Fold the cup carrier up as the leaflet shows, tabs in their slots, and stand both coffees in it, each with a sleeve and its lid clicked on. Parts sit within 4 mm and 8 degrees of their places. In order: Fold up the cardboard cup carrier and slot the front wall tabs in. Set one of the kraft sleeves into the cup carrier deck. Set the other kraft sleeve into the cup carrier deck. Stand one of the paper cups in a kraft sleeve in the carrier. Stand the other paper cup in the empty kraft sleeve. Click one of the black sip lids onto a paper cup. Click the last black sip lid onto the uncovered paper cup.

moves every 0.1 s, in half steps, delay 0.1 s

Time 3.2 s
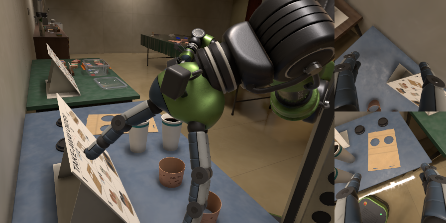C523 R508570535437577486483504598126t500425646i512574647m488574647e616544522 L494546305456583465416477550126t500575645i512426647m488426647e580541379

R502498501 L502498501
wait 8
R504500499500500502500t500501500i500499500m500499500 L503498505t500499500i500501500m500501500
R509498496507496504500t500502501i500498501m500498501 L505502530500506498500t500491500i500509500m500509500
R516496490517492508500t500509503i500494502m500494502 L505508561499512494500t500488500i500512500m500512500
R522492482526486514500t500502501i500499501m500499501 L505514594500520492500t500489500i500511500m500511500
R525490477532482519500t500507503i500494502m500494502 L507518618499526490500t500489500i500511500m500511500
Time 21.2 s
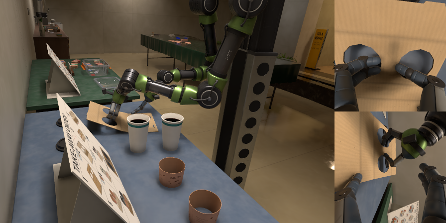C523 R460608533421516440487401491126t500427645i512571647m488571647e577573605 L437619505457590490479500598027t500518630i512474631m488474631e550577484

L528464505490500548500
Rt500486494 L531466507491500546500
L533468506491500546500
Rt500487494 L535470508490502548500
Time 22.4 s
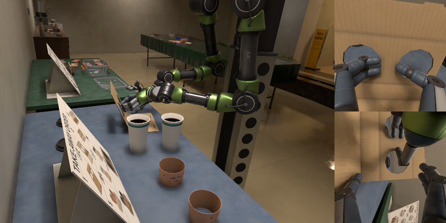C523 R460609533421516440487401490126t500428645i512571647m488571647e577573605 L450606508409538480479500598027t500518630i512474631m488474631e586578476

Lt500502500i500497500m500497500
Lt500504500i500496500m500496500
Lt500515500i500490506m500490506
Li500494503m500494503
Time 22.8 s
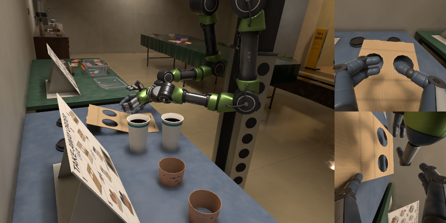C523 R460609533421516440487401491125t500429645i512571647m488571647e577573605 L450605508409537481479500598031t500520630i512472631m488472631e586578476

Lt500510499i500498499m500498499
Li500502496
Lm500501497
Rt500486494
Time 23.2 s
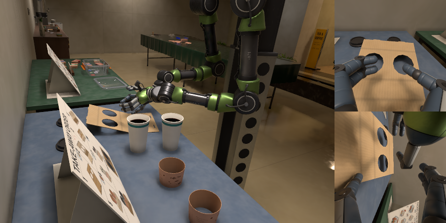C523 R460609533421516440487401490125t500429645i512571647m488571647e577573605 L450605508409537481479500598048t500533630i512468631m488468632e586578476

hold
hold
hold
hold
hold
L498502500
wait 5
Rt500485494
L500498500t500504506i500495506m500496506
L504484501t500512516i500491514m500491514
Rt500485493 L507470502501500496500t500520515i500484514m500484514
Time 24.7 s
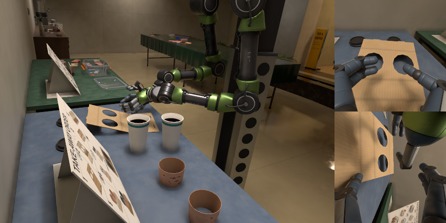C523 R460609533421516441487401490125t500429646i512571647m488571647e577573605 L450605508409537481479500598050t500534630i512467632m488467632e586578477

L497470503502502483500t500521510i500475510m500475510
Rt500485492 L479480499505504470500t500525503i500476504m500477504
L459488494504504460500t500521501i500476501m500477501
L444492491505504455500
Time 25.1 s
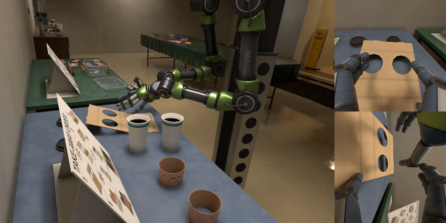C523 R460609533421516441487401490125t500429646i512571647m488571647e577573605 L449601508412544482481501598100t500559646i512442647m488442647e584578477

L435492490505504453500t500508499i500491499m500491499
L433494488507506453500i500497500
L431492489507506453500
L431494489507506453500t500501500m500499500
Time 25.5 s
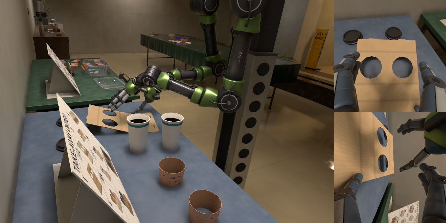C523 R460609533421516441487401490125t500429646i512571647m488571647e577573605 L439601507426566486484502599126t500574645i512426646m488427647e567579482

L431494489505506453500
L431494489505506453500
L431492489505506453500
L431492489507506453500
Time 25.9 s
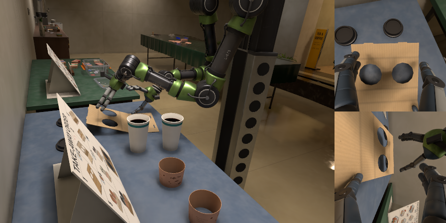C523 R460609533421516441487401490125t500429646i512571647m488571647e577573605 L428601505447584491488503599126t500575645i512426647m488426646e543575484

L431494489507506453500
Rt500484492 L431494489505506453500
L432494491505506453500
L434492490505506455500
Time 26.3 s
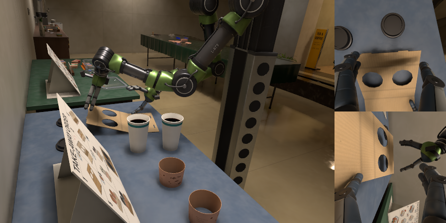C523 R460609533421516441487401490125t500429646i512571647m488571647e577573605 L417601503472596496492502600126t500575645i512426647m488426647e518564484

L442492492505504462500
Rt500484493 L455494493504504468500
L474496496
L489498497501502489500
